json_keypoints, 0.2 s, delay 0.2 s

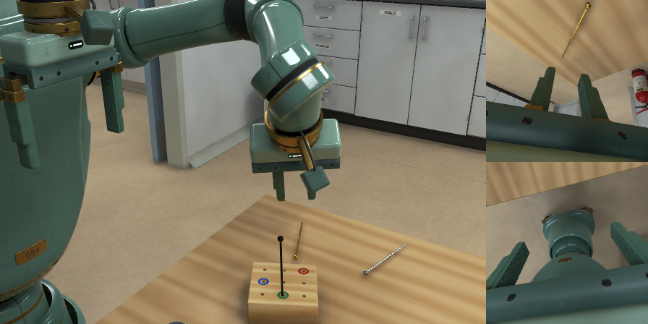R 407 -66 209, 0 0 -100, 0 -100 0, 110. L 560 173 80, -18 42 -89, -86 -51 -7, 32. Camera 876 -425 430, -51 75 -41, 83 55 -2
{"right": {"points": [406.8, -66.2, 329.3, 406.7, -1.3, 209.3, 406.7, -131.3, 209.4]}, "left": {"points": [581.9, 123.0, 186.3, 537.7, 159.9, 77.9, 582.1, 186.7, 81.4]}}

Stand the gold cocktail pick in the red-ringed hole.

{"right": {"points": [406.6, -66.4, 329.5, 406.5, -1.4, 209.5, 406.5, -131.4, 209.5]}, "left": {"points": [589.2, 111.2, 154.4, 541.5, 158.0, 51.4, 589.3, 178.3, 51.6]}}
